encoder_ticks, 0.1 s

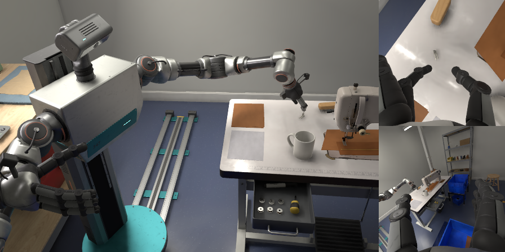R joints 54 59 2 88 -62 76 -114, 535 -399 638, 57 82 -7, 81 -58 -12, 126, tips 0 -75 145, 23 74 147, 0 74 147, -23 74 147. L joints 45 64 -23 75 -140 93 -41, 591 682 202, 20 43 -88, 85 -53 -7, 40, tips 0 30 145, 23 -103 129, 0 -28 147, -23 -102 129. Torso joints 579. Base. Camera 1039 -681 1115, -51 63 -59, 81 58 -8
2662,2724,2066,3051,1342,2911,751,126,0,-75,145,23,74,147,0,74,147,-23,74,147,2563,2771,1784,2899,454,3105,1576,40,0,30,145,23,-103,129,0,-28,147,-23,-102,129,579,0,0,2048

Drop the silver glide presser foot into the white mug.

2664,2724,2064,3049,1341,2912,751,126,0,-75,145,23,74,147,0,74,147,-23,74,147,2545,2767,1792,2853,429,3074,1590,40,0,30,145,23,-102,129,0,-28,147,-23,-102,130,578,0,0,2048
